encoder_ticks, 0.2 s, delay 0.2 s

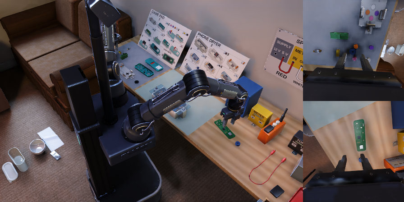R joints 14 35 0 85 -23 58 -88, 512 -349 901, -1 0 -100, 100 -8 -1, 43. L joints 53 32 -16 80 1 50 -144, 269 654 844, 0 0 -100, -98 -20 0, 43. Torso joints 499. Base. Camera -296 -962 2010, 34 62 -71, 88 -48 0
2209,2448,2046,3011,1788,2703,1049,43,2655,2417,1867,2958,2054,2621,407,43,499,0,0,2048

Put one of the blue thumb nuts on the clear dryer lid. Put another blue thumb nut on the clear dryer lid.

2323,2545,2084,2866,1775,2717,786,43,2657,2425,1869,2961,2055,2607,406,43,499,0,0,2048
